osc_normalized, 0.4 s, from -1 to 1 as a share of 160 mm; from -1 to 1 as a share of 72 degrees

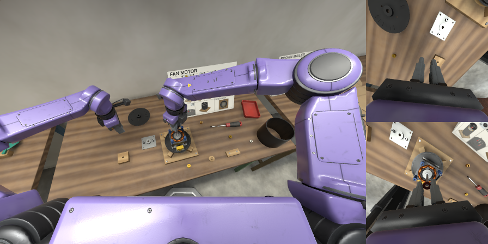R 416 30 214, -1 0 -100, 81 -58 -1, 21. L 426 306 172, 0 0 -100, -87 -50 0, 17. Base. Head 0 57. Camera 120 0 713, 54 0 -84, 0 -100 0

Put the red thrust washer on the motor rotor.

[0.002, 0.000, -0.023, 0.000, 0.000, 0.000, 1.00, 0.000, 0.000, 0.000, 0.000, 0.000, 0.000, 0.63, 0.000, 0.000, 0.000, 0.000, 0.000]
